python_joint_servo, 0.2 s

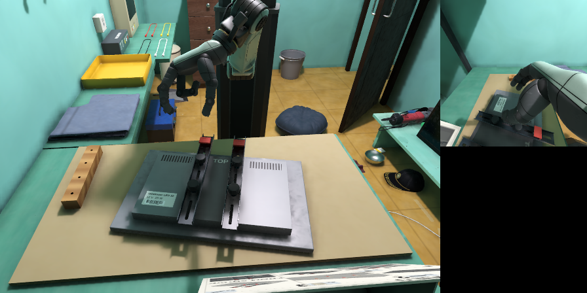R joints -11 9 129 -43 -102 88, 594 -47 263, 61 3 -79, 5 -100 0, 69, tips 19 12 148, 31 100 149, 8 100 150, -13 48 79. Torso joints 684. Base. Camera 1128 142 595, -76 -16 -62, -20 98 -1
arm.servo_j([-0.191, 0.164, 2.251, -0.749, -1.781, 1.531])
arm.gripper.move(0.069)
arm.move_thumb(0.019, 0.012, 0.148)
arm.move_index(0.031, 0.100, 0.149)
arm.move_middle(0.008, 0.100, 0.150)
arm.move_ring(-0.013, 0.048, 0.079)
torso.move(0.684)
base.move(0.000, 0.000, 0.000)

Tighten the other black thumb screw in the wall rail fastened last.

arm.servo_j([-0.195, 0.164, 2.251, -0.757, -1.782, 1.536])
